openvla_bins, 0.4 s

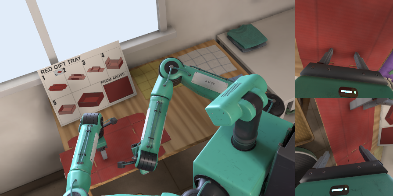R -40 262 1479, -18 12 98, -37 -93 5, 100. L -207 239 1550, 9 68 72, 40 64 -66, 71. Base. Camera 2040, -9 -68 -72

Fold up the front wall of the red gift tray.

125 122 133 128 128 128 232 128 128 128 128 128 128 165 128 128 128
